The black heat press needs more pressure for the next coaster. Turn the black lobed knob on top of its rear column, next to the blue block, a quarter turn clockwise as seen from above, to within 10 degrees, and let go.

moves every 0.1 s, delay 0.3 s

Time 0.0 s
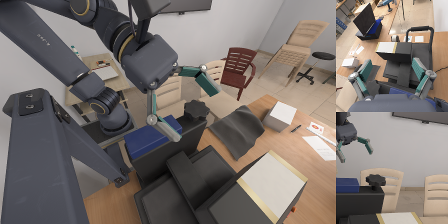C547 R512537280571552452433526430096e403500336

hold
R500501502500499501500
R501503507501497503500
R502505513503494505500
R502507518504491508500
R503508522503489510500
R503509524503488511500
R503510525503487512500
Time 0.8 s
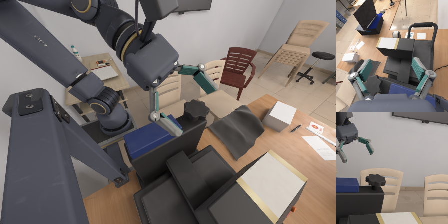C547 R513539285570559460438524425096e402501330

R503511526503487513500
R503512526503487513500
R503512525502488512500
R504513524501488512500
R504514523500487513500
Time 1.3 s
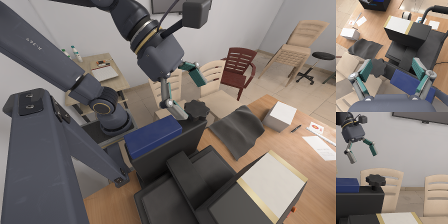C547 R515545300561576480453515413096e405500320

R505514523500487513500
R505516521499487512500
R505517518499488511500
R505518515499489511500
R504516509498491509500
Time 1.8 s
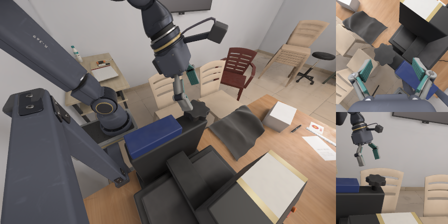C547 R517553313545589493473505404096e417495316

R504512504498494506500
R502507502499496503500
R501503500
hold
hold
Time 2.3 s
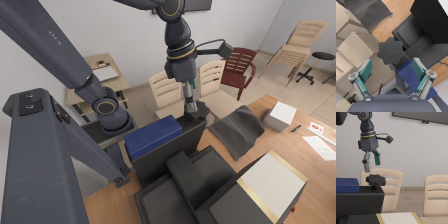C547 R519560317532595496488500401096e428493318

R500501500
R502504500
R505508500
R507514501
R508520501
R509522500
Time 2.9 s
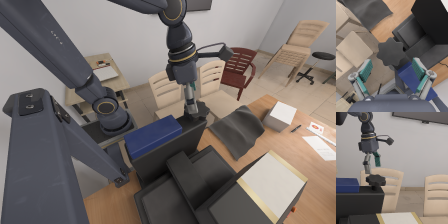C547 R520562317532595496488500401096e429492319

R508522499
R506517499
R504511500500500500460e509500500
R502506500500500500460e505500498
R501503500500500500460e502500499
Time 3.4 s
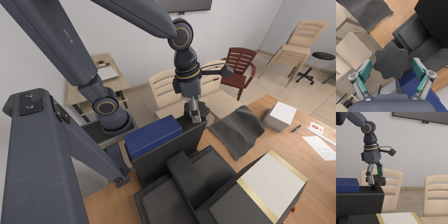C547 R525573317532595496488500401096e438491322

hold
hold
R500500500500500500460
R500500500500500500460
R500500500500500500490
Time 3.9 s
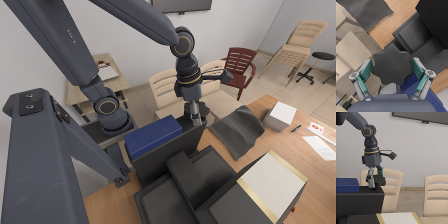C547 R525575317532595496488500401089e439491322

R500500500500500500490
R500500500500500500490
hold
hold
hold
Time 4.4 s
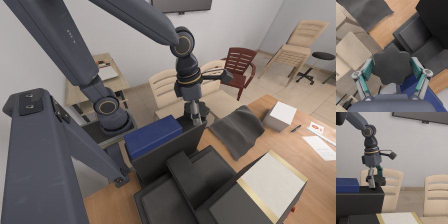C547 R525575317532595496488500401089e439491322

hold
R500500500500504500500
R500500499500508500500
R500500499500513500500
R500500499500517500500
R500500499500518500500
R500500499500519500500
R500500499500519500500
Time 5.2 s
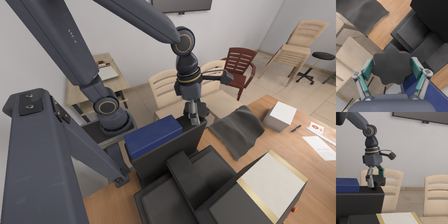C547 R525575317531595490470500405089e440491323

R500500500500518500500
R500500500500519500500
R500500500501519500500
R500500500501519500500
R500500500500519500500
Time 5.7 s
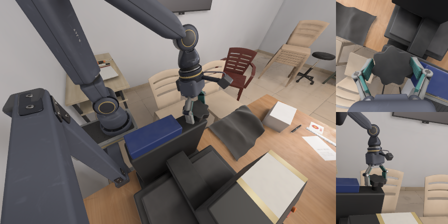C547 R525575317525595480438500421089e443491325

R500500500500518500500
R500500500500518500500
R500500500500519500500
R500500500500519500500
R500500500500518500500
